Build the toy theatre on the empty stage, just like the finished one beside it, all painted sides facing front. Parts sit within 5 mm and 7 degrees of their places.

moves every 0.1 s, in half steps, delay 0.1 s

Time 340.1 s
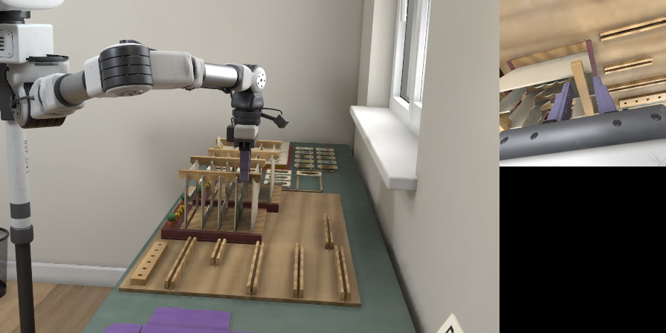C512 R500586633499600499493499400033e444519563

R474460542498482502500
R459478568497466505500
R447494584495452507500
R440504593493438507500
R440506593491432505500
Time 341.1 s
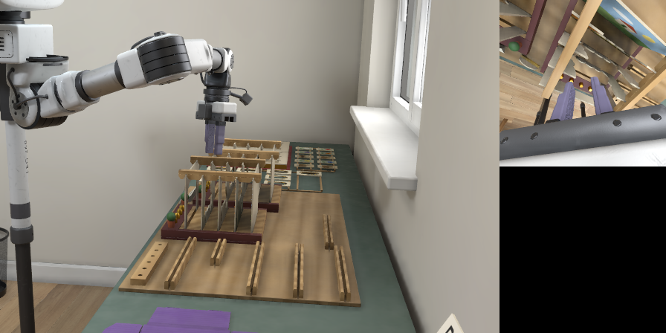C512 R477580669498599486573491433027e462517592

R442514589490436499500
R443532583492448499500
R444552573494460499500
R448574560498476498500
R456588547500488500500
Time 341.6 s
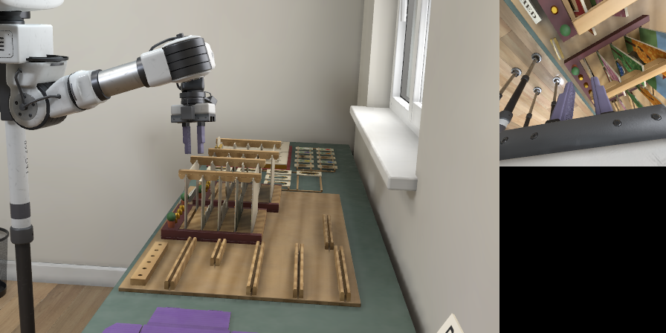C512 R462591691508597479596487475027e469520615

R468596533
R479594521
R488576512
R495554505
R500528500
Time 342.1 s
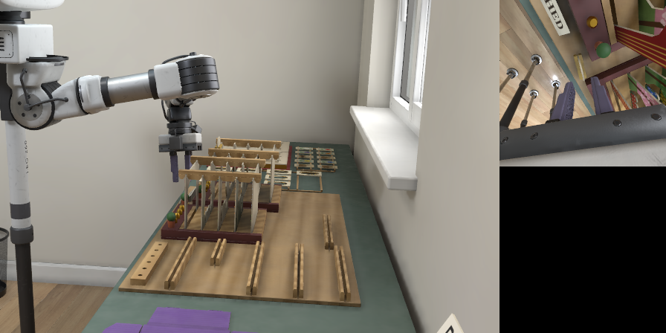C512 R456610696508597479596487476027e472530624

hold
hold
hold
hold
R503518494
R506538487
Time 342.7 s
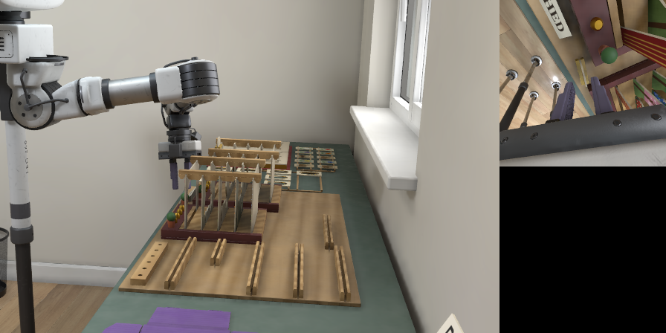C512 R457613696508598480596487476027e473531623

R506550485498502500500
R505546489
R503528494500500498500
hold
hold
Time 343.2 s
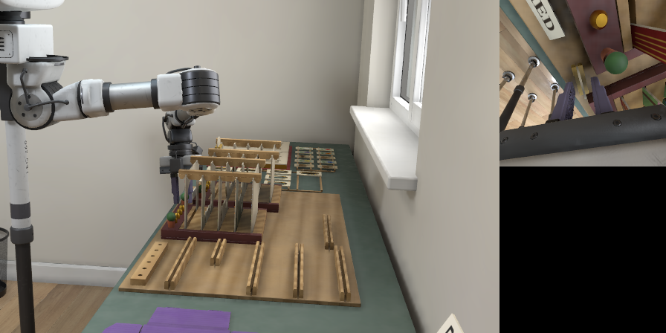C512 R458622693509597479596486476027e473535623

R500500500
hold
R500500500500500500474
hold
hold
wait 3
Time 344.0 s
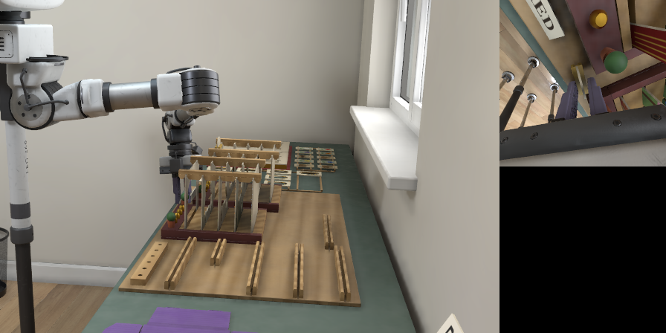C512 R458622693509597479596486476004e473535623

hold
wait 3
R500478500
R500452500
R500420498e494464485
R499402492500500502500
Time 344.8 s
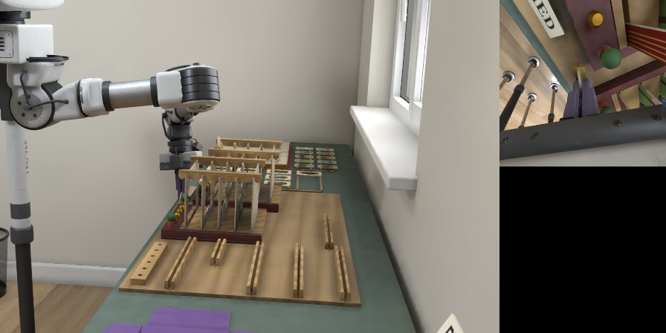C512 R458616693509597479596486476002e473531621

R493402467501498504500
R489412437501494506500
R486426413501490508500
R488434403501486510500
R496438400502484512500
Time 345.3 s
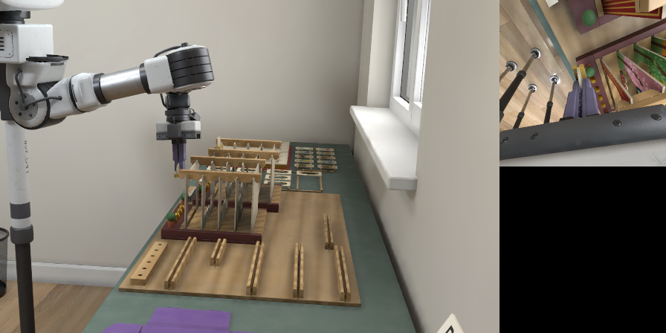C512 R455592678505598481598492482002e467520600

R510438402502486512500
R532444409500488512500
R550452422499488510500
R555466444
R546480465
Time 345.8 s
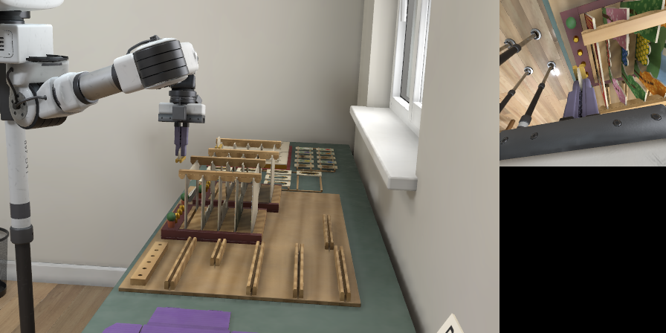C512 R462580658498599483600500492002e456519577

R526498484
R509512495
hold
R500506500
hold
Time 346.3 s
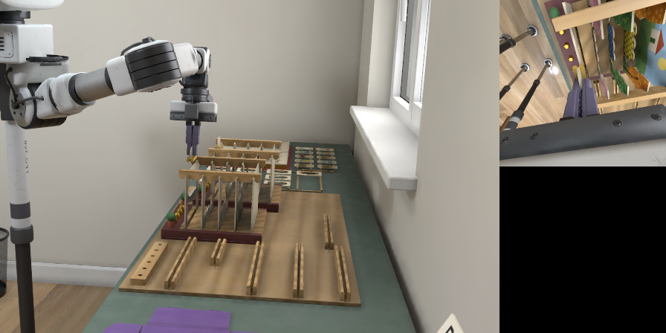C512 R467580655498598483600500492002e455519576

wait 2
R500508498
R502516498
R502518498
R502514500
R500512500e504512501
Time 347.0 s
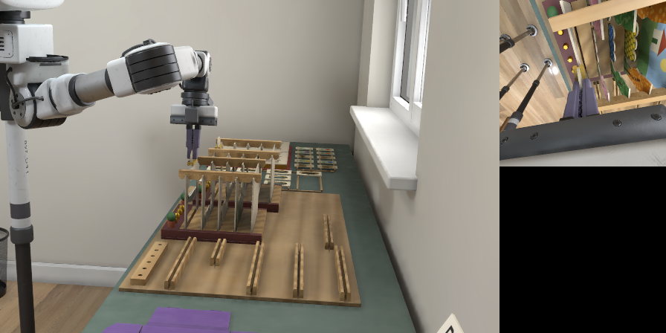C512 R467582655498598483600500492002e455521575

R500512500
hold
hold
hold
R500500500500500502524
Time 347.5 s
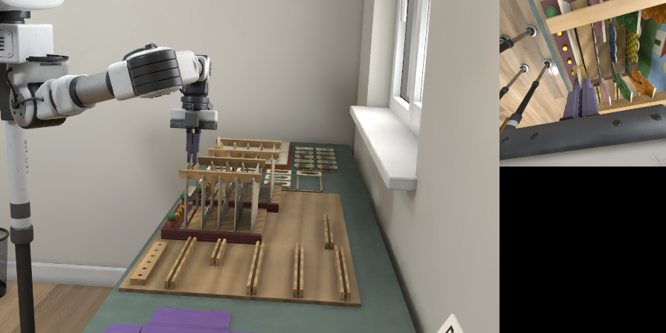C512 R467584655498598483600500492002e456522575

hold
hold
hold
hold
hold
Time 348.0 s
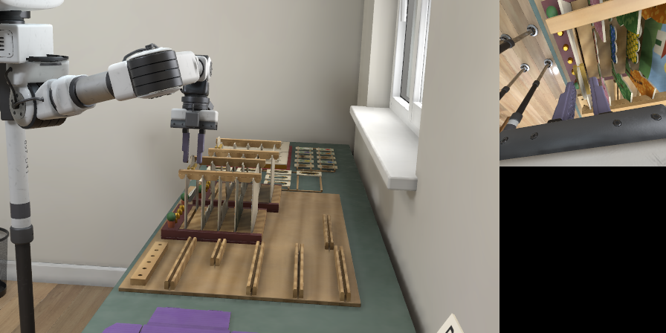C512 R467584655498598483600501492026e456523575

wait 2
R500482500500500500540
R500460500500500500540
R498438500500500500540
R490428501500500500540
R468428502500500500540
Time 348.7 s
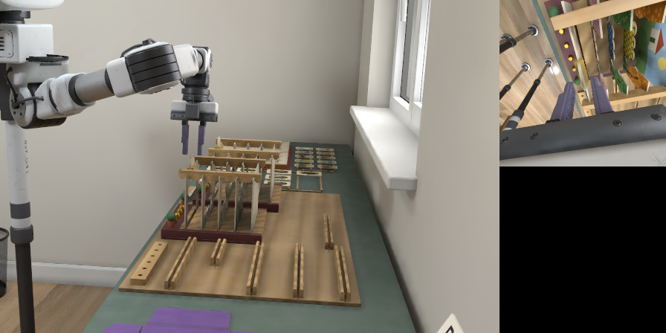C512 R467576655498598483600501492030e454518575

R444432504498500500540
R426446506498500500540
R422458507500500500540
R434470505500500500540
R452478503500500500540
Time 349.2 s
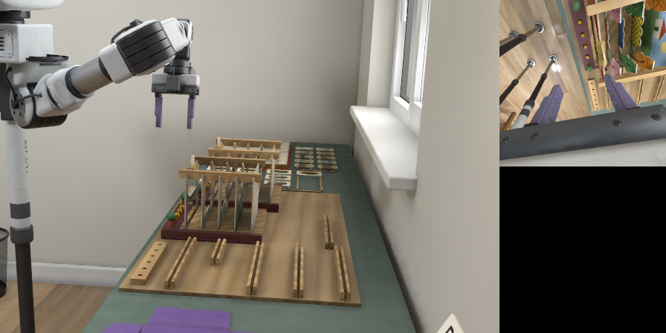C512 R452561656498598483600500493066e451509576

R476490501500500502540
R492498501500500502540
R500500500500500502527
R500500500
hold
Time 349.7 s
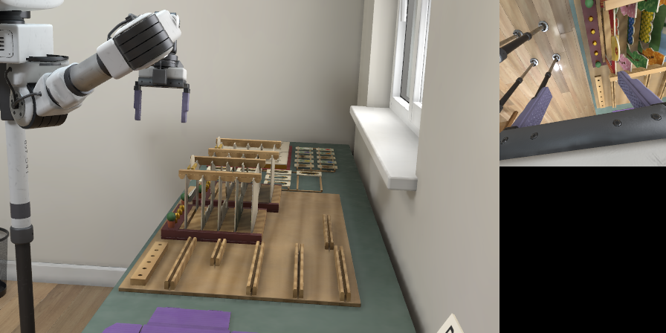C512 R447559656498598482600501493106e450508576

hold
hold
hold
hold
hold
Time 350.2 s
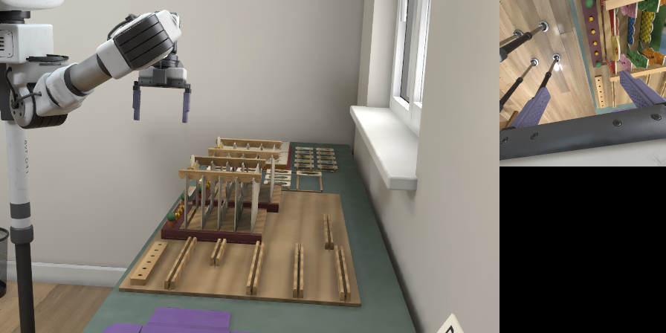C512 R447559656498598482600501493110e450508576

hold
hold
hold
hold
hold
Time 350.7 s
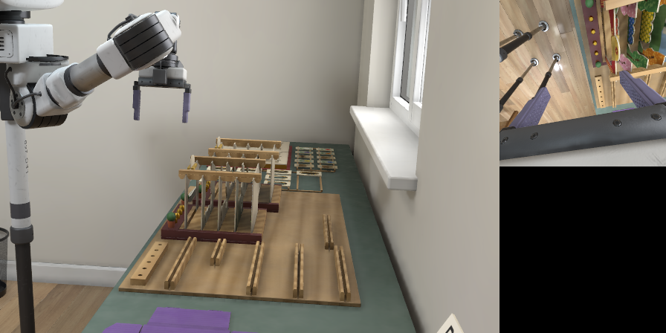C512 R447559656498598482600501493110e450508576

done
